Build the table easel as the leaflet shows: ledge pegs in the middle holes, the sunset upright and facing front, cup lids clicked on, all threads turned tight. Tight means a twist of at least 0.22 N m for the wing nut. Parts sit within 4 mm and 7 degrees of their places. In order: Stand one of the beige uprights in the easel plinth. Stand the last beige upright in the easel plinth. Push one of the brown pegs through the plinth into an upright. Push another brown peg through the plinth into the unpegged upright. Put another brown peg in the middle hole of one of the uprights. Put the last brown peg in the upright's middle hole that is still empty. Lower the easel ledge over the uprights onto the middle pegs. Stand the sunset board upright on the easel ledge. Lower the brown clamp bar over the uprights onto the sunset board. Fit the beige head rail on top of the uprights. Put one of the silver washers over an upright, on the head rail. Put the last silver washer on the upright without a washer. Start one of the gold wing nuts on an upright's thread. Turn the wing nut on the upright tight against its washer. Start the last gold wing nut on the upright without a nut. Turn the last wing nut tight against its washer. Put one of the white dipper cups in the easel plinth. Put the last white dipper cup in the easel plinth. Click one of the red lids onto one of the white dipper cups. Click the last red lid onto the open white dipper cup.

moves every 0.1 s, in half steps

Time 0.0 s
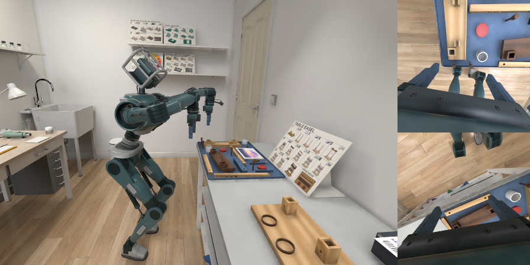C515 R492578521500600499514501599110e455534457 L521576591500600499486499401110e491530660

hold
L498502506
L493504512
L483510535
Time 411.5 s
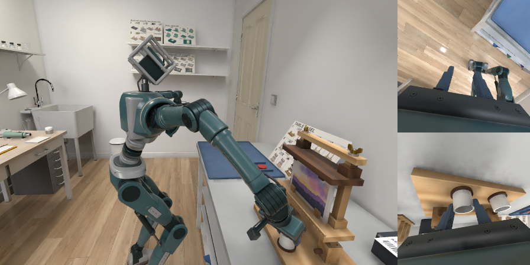C515 R567610367548582531446500584043e496523394 L463584616499600499542499409046e392537639

R500504500
hold
R500502500
R500502500500500500517
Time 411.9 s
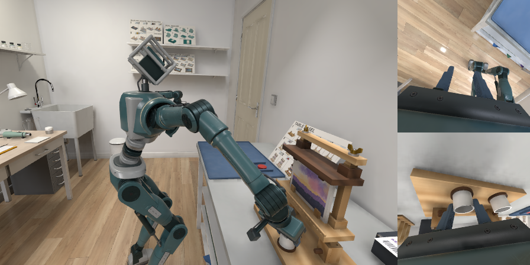C515 R567610367548582531446500584043e496523394 L463584616500600499542499409046e392537639

hold
hold
hold
hold
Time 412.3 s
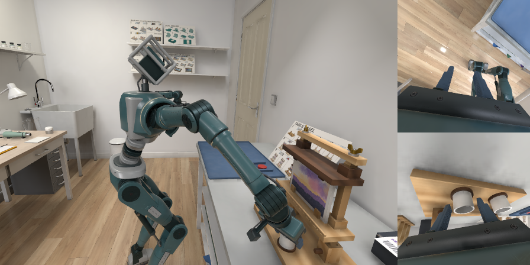C515 R567611367548582531446500584060e496523394 L463584616499600499542499409046e392537639

R497496498
R494492495
R488480493
R483470489
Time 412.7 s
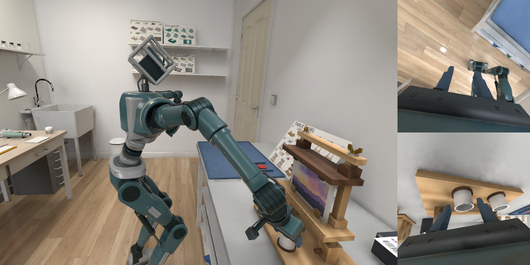C515 R565608366548582531446500584060e496521394 L463584616499600499542500409046e392537639

R481466488
R480468490
R486478492
R494488495
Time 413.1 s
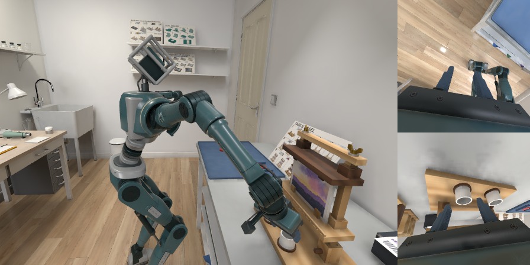C515 R561602364548582531446500584060e494516395 L463584616500600499542499409046e392537639

R497496498
hold
hold
hold
R495500506499500502513
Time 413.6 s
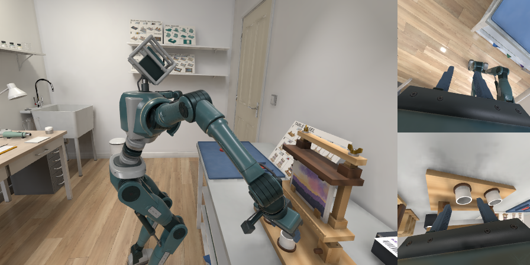C515 R561601364548582531446500584060e494516395 L463584616499600499542499409046e392537639

R487500513
R472496529499500502500
R455494544498498503500
R444492558497496508500
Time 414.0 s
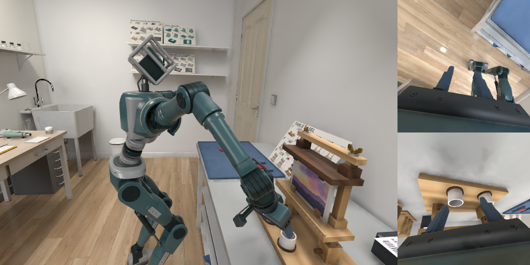C515 R555601370547583530445500584073e491508397 L463584616499600499542500409046e392537639

R438492568495494509500
R446494577495490509500
R459496585495482509500
R475498590494474508500e504460537
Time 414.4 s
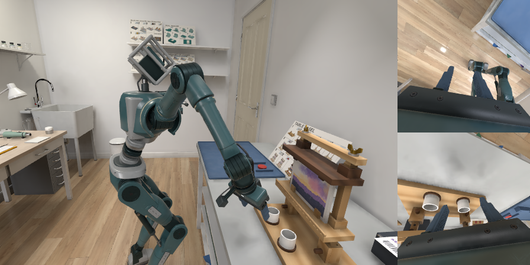C515 R545599384540586530441500581073e487495403 L463584616499600499542500409046e392537639

R484500594494470508500
R490500597494468508500
R491498595494468508500
R493500583494472508500
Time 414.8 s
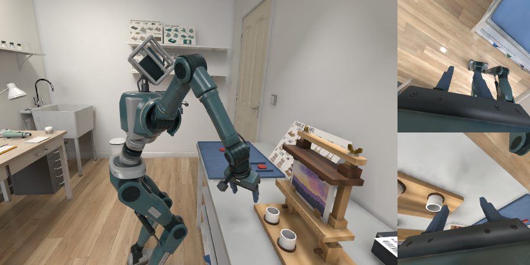C515 R541599407527590533423500563073e490488412 L463584616499600499542500409046e392538639

R494500569493476505500
R496500548496484502500
R497500526499492502500
hold
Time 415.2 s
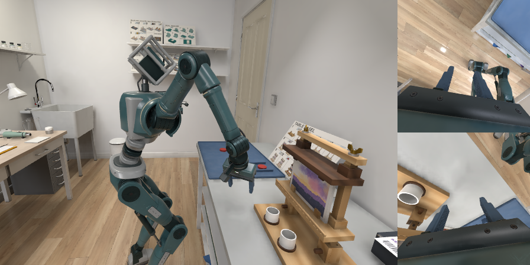C515 R540599417520592533415500553073e493485417 L463584616499600499542500409046e392538639

R500500503
hold
hold
B500500501
R501500498500498500500 B500500508
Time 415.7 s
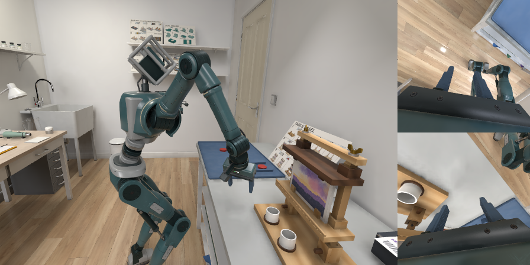C515 R541599418520592533415499553073e493485417 L463584616499600499542500409046e392538639

B500500521
R500500500500500500500 B500500536
B500500550
B499500560
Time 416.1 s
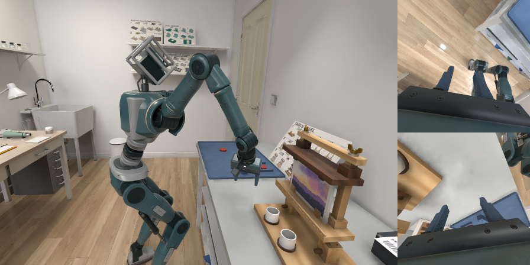C515 R551599433516592536409499542073e501485424 L449584620500600499553500415046e379538635

B499500567
B499500571
B500500572
B500500569
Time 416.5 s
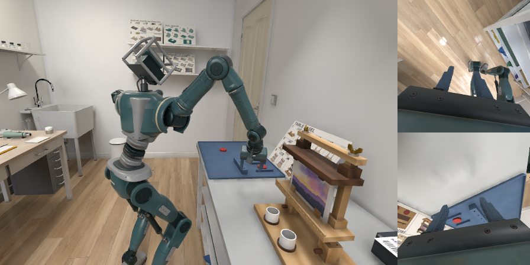C515 R563599462507592538402499521073e517485442 L424584623500600499570499428046e352538622

B500500562
B499500552
B499500540
B500500526
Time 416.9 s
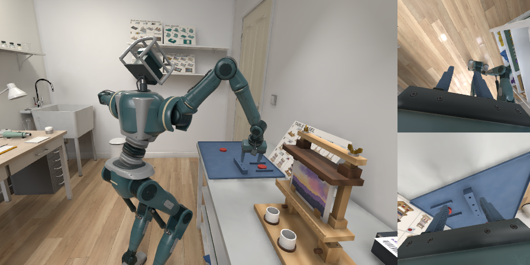C515 R567599481502592539400499508073e525485458 L408584622500600499579499438046e334538609

R500500500 B500500512
hold
hold
hold
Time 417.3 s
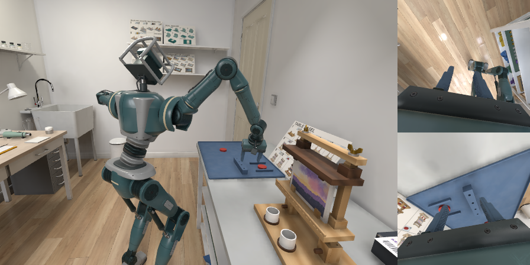C515 R568599484502592539400499506073e526485460 L406584621500600499580499440046e332538607

hold
R505502504
R511504511500498500500
R527508527500496500500
R542512541498494499500
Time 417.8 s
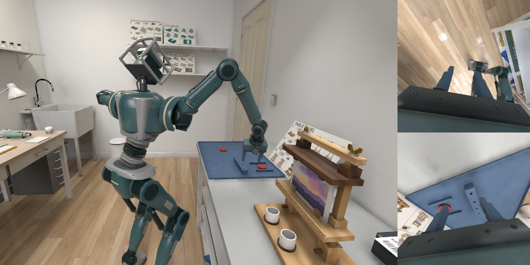C515 R571600487501592539400499504073e529487462 L406584621500600499580499440046e332538607

R555518553497492500500
R563520562499490502500
R568522566500490500500
R566520565498490499500
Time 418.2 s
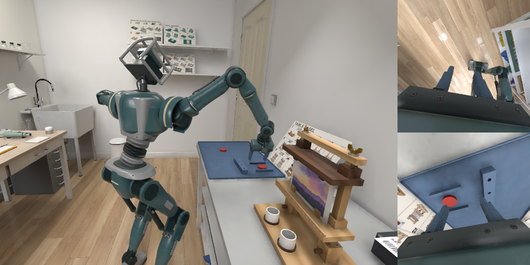C515 R584604499498593537400499497073e538495471 L406584622500600499580500440046e332538607

R558518559498490499500
R548514548501492498500
R532510530501496498500
R518504516
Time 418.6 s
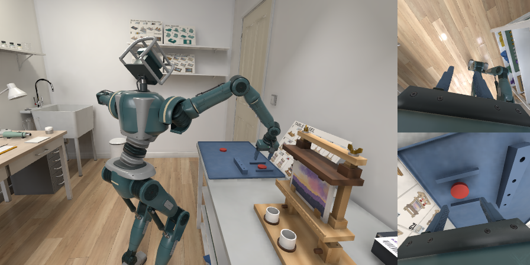C515 R594608509496593536400499491073e544504479 L406584622500600499580500440046e332538607

hold
R503500502
hold
hold
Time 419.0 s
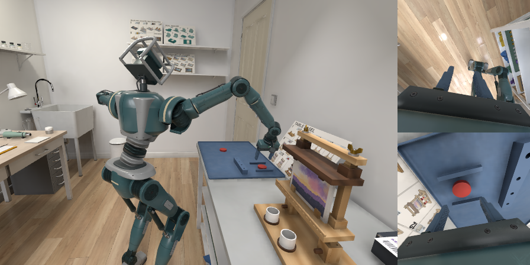C515 R595608510496593537400499491073e545504480 L406584622500600499580499440046e332538607

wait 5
R500498497
hold
hold
hold
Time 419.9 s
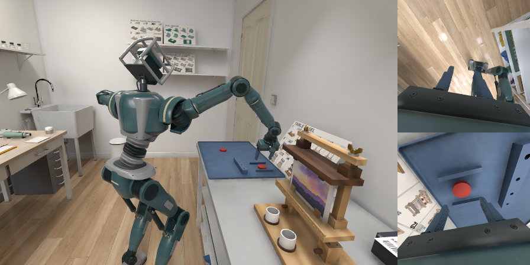C515 R595608510496593537400499491073e545504480 L406584622500600499580499440046e332538607

R500506500
R501512498
R500524497
R500536497
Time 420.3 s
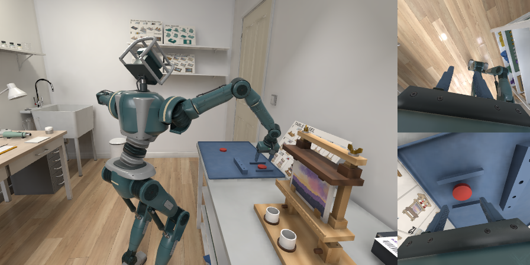C515 R595612510496593537400499491073e546506479 L406584622500600499580499440046e332538607

R500540497
R500538497
R500530500
R500522500
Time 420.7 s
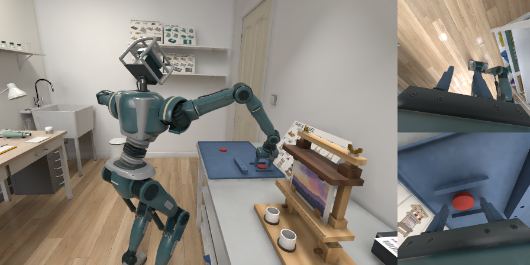C515 R595619509496593537400499491073e548511479 L406584622500600499580499440046e332538607

R500512500
R500506500
hold
hold
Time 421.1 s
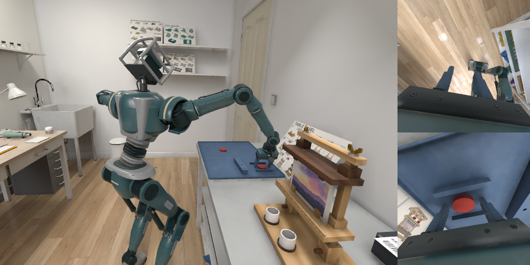C515 R595620509496593537400499491073e549513479 L406584622500600499580499440046e332538607

R500500500500498500460
R500500500500498500460
R500500500500500500460
R500500500500500500460
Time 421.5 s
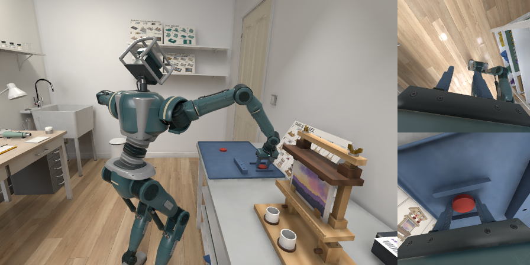C515 R595620509496593537400499490050e549513479 L406584622500600499580499440046e332538607

R500500500500500500460
R500500500500500500490
R500500500500500500490
R500500500500500500490
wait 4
R500496500
R500490500
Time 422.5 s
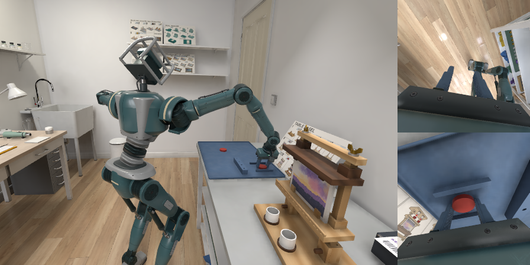C515 R595620509496593537400499490050e549513479 L406584622500600499580500440046e332538607

R498476499
R497464498500502500500
R491458488500504500500e482462496
R480458474500508500500e476454489
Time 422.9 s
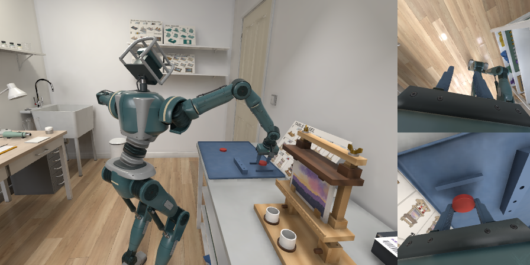C515 R595613508497593537400500492050e546507478 L406584622500600499580500440046e332538607

R464464451500514500500
R451472430500518500500
R444478420499520502500
R439480416499522502500
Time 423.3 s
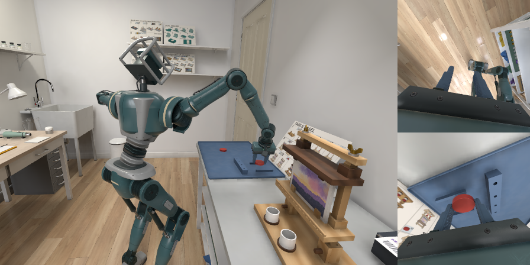C515 R583606492502593537400500507050e538496469 L406584621500600499580500440046e332538607

R437480415499522502500
R439480413500522500500
R443482411500522500500
R445484408499522502500
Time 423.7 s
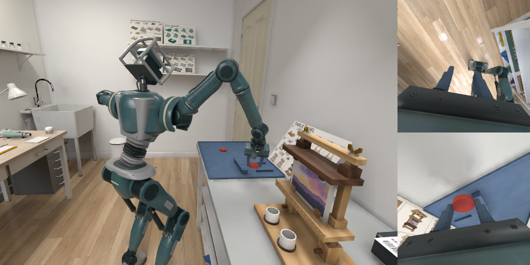C515 R571602476508593537402500522050e527487457 L406584622500600499580499440046e332538607

R456486404499524502500
R470490400499528502500
R479496394500528500500
R486498389500528500500
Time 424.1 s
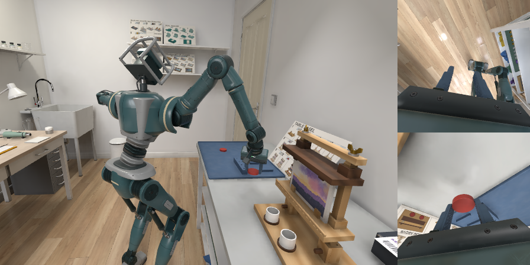C515 R563600452516593534410500543050e518485448 L406584622500600499580499440046e332538607

R487498390499530502500e487506474
R487498390499530502500e492508478
R487498390500530500500
R487498390500530500500
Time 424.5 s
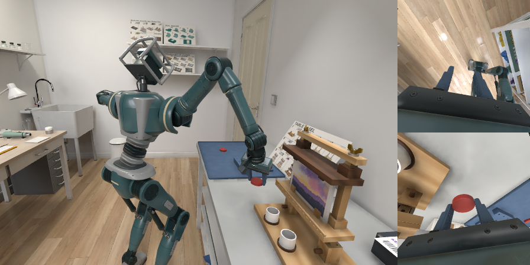C515 R560599428523593530422499563050e515487442 L406584622500600499580499440046e332538607

R487498390498530499500
R489498392497528500500
R492500394499528502500
R500502400500528500500
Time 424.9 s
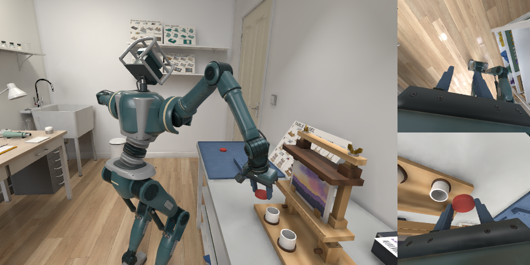C515 R558599404528593524437499578050e515492435 L406584622500600499580499440046e332538607

R516508421500522500500
R529512444498516499500
R529512470
R521510489500504500500
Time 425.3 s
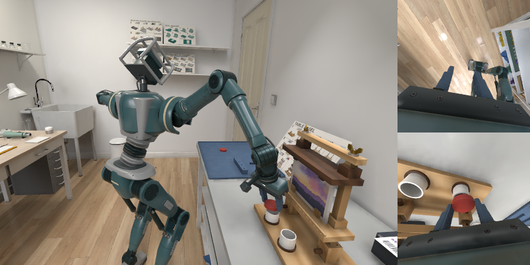C515 R563601394531593521445499584050e518499431 L406584621500600499580499440046e332538607

R511504496
hold
R500500500
hold
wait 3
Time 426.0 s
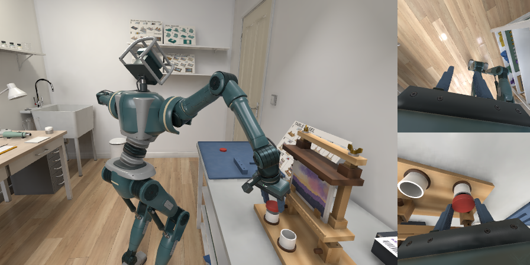C515 R564602394531593521446499584050e519501431 L406584622500600499580500440046e332538607

R500500500500500497500
R500502500499500492500
R499504502501500483500
R499508502500500477500
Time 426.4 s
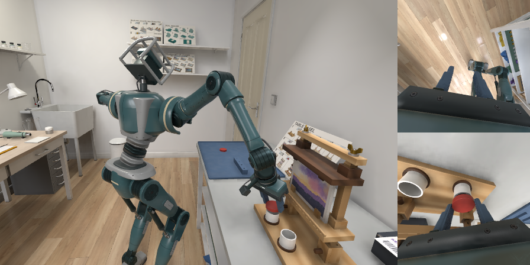C515 R564602394539590521446504584050e516500429 L406584622500600499580499440046e332538607

R497512500500500480500
R498512499501500483500
R500510500
R500506500
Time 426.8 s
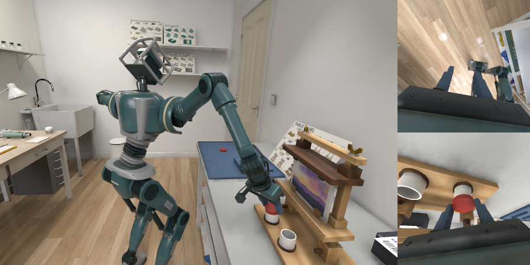C515 R564605394548585521447509584050e509502423 L406584621500600499580499440046e332538607

R502504501
R506502499
R507500501
R504502501
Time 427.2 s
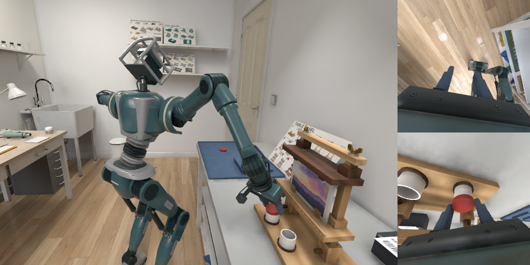C515 R565605394548585521446509584050e510502423 L406584622500600499580500440046e332538607

R503504500499500504500
R501504498499500512500
R499506502499500517500
R499506502500500520500
